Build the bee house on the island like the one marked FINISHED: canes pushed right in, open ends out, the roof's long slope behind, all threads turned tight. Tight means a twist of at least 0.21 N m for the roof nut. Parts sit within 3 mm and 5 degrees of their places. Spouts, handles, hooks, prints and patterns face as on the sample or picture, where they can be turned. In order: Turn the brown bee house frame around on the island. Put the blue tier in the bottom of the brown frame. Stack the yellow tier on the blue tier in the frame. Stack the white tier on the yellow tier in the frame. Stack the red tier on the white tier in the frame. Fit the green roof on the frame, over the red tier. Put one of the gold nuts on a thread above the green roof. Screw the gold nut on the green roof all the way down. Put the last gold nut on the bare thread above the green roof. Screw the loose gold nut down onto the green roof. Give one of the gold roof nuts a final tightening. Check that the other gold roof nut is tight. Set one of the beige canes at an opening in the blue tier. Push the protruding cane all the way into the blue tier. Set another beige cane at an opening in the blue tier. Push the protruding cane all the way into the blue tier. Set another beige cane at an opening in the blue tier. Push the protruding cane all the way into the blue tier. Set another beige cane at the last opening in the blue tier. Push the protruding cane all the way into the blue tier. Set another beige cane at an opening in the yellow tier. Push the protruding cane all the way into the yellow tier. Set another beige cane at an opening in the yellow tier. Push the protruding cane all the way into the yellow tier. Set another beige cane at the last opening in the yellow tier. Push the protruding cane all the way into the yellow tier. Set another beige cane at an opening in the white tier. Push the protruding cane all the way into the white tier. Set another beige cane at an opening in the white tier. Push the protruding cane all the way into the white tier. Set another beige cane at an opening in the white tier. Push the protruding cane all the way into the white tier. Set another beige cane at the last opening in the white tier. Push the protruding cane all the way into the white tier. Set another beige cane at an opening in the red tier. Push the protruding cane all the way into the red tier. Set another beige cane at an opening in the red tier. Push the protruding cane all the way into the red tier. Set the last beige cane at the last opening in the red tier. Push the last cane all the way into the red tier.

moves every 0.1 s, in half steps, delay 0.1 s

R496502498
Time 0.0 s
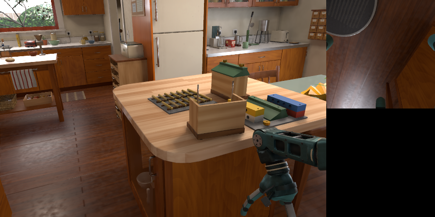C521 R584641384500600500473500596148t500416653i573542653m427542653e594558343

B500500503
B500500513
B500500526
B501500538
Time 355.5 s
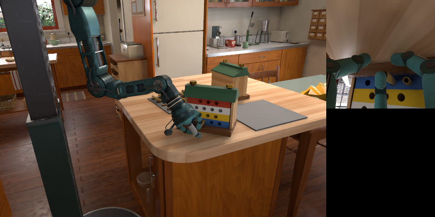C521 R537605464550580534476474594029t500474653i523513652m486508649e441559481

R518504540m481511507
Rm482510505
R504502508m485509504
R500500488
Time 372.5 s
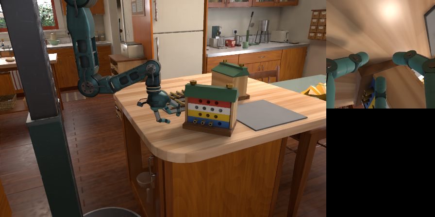C521 R509600498551579535561438549043t500470653i526515652m474515653e427560483

R481500624524548512500
R491496626522548516500
R497494628522548518500
R503492628518546522500
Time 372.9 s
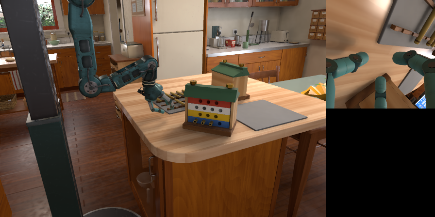C521 R507600524554579527580441513043t500470653i526515652m474515653e431560483

R507488628514546524500
R511484628508546528500
R513484630504546532500
R515482630498548534500
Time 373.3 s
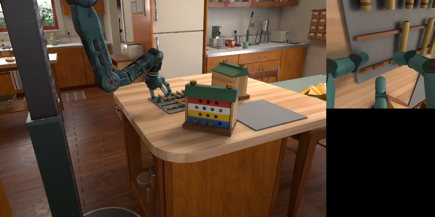C521 R508597550545588513589458480043t500470653i526515652m474515653e449557498

R515482628492548536500
R511486618488544532500
R509494606488540528500
R505508580490530520500
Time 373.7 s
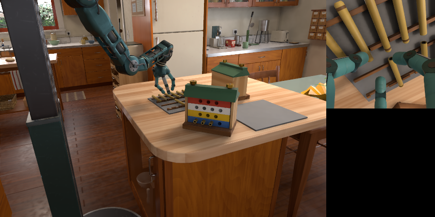C521 R510595575524597493585475453043t500470653i526515652m474515653e467542522

R503520552494520512500
R500524524
R500518508
R500510502502500500500
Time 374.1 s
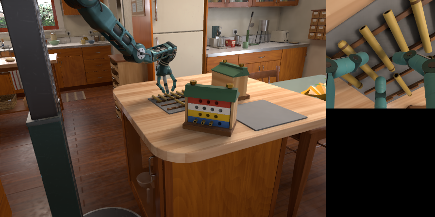C521 R510600581518598487582478447043t500470653i526515652m474515653e471535529

hold
hold
R502518500t500503500i498499500m502499500
R504534500t500506500i496498500m504497500
